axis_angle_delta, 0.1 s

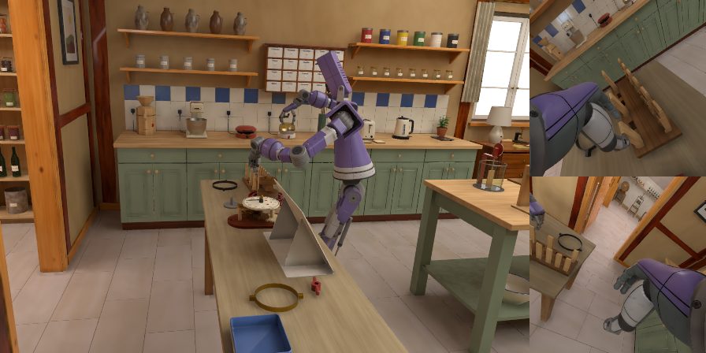R 372 -400 373, 0 0 -100, 97 26 0, 56, tips 15 11 125, 24 82 125, 6 82 125, -10 40 66. L 503 95 132, -1 0 -100, -40 92 0, 22, tips 15 -21 125, 15 -72 125, 7 -44 74, -10 -40 66. Base. Camera 100 2430 779, 14 -95 -27, -99 -16 5

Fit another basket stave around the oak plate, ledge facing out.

right position: 0.0 0.0 0.0; gripper: 5.6; thumb: 0.0 0.0 -0.1; index: 0.0 0.0 0.0; middle: 0.0 0.0 0.0; ring: 0.0 0.0 0.0
left position: 0.0 0.0 -1.4; rotation: -0.74 -0.67 -0.01 0.3; gripper: 2.2; thumb: 0.0 0.0 0.0; index: 0.0 0.0 0.0; middle: 0.0 0.0 0.0; ring: 0.0 0.0 0.0
base: 0.0 0.0 0.0
